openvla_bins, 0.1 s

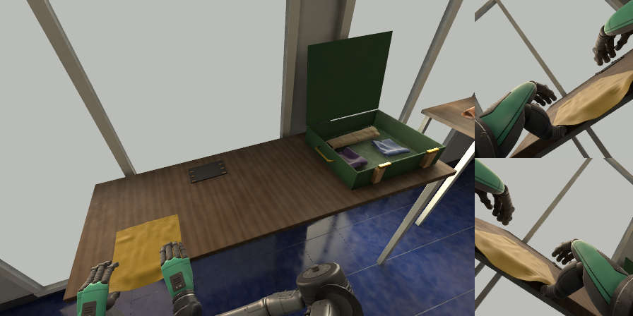R -208 318 697, -29 0 96, -31 -95 -9, 64, tips 15 6 125, 21 87 126, 4 83 126, -12 82 122, -27 83 111. L -366 359 669, -7 -4 100, 16 99 5, 57, tips 15 -10 124, 21 -82 125, 4 -82 125, -12 -84 122, -26 -82 111. Base. Camera 700, -8 -77 -63

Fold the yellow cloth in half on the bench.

128 129 128 127 128 128 153 128 129 128 128 128 128 128 127 128 128 127 128 128 130 128 128 129 128 126 128 128 129 128 128 128 128 129 128 128 129 128 128 129 128 128 128 128 128 128 128
